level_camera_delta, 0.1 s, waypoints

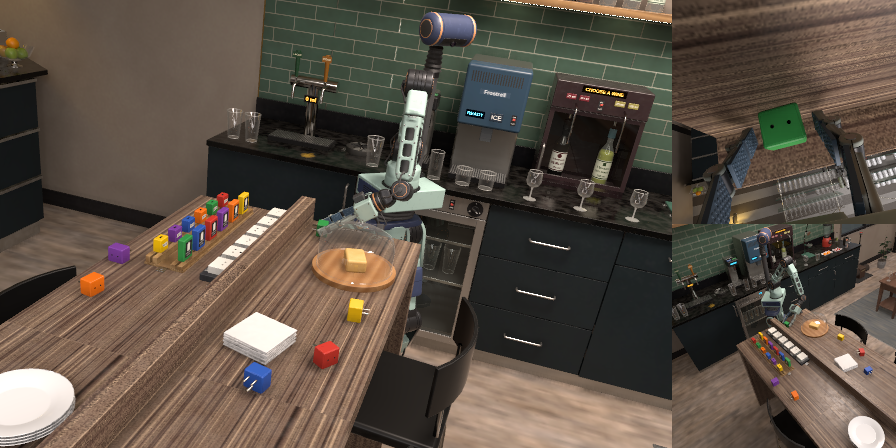R 63 809 1905, -82 57 8, -10 -2 -99, 74. Base. Camera 842, 5 39 92, 99 -12 0

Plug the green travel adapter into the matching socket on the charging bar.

R506495500500501500500 B500500500
